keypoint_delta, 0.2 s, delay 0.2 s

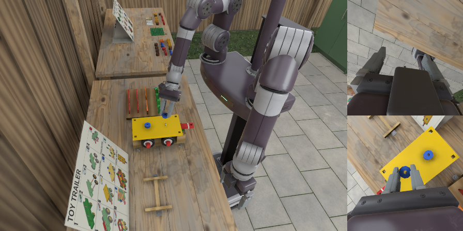R -18 743 792, -20 84 -50, -93 0 37, 28. L 220 711 378, 0 100 0, -41 0 91, 94. Base. Camera 1693, 2 69 72, 100 -3 0

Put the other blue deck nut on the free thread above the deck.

R502508500475499510526499490 L499500500498500504502500496 B500500500
